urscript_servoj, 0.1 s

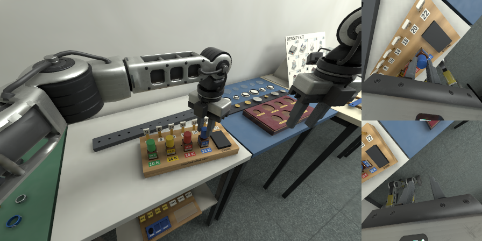R joints 127 66 -115 108 -74 94 39, 400 -322 1002, 0 0 -100, 0 -100 0, 40. L joints 95 -7 -93 61 -84 89 21, 468 -93 921, 0 0 -100, -73 -68 0, 24. Torso joints 356. Base. Camera 125 -3 1240, 78 -3 -63, -4 -100 0
servoj([2.2134, 1.1525, -2.0140, 1.8808, -1.2915, 1.6421, 0.6777]) # right
rq_move(162) # right
servoj([1.6520, -0.1244, -1.6219, 1.0638, -1.4678, 1.5598, 0.3607]) # left
rq_move(199) # left
set_torso([0.356])
set_base([0.000, 0.000, 0.0000])

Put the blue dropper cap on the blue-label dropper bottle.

servoj([2.2131, 1.1521, -2.0140, 1.8796, -1.2913, 1.6421, 0.6769]) # right
servoj([1.6431, -0.1239, -1.6141, 1.0666, -1.4821, 1.5634, -0.1156]) # left
rq_move(208) # left
set_base([0.000, 0.000, 0.0002])
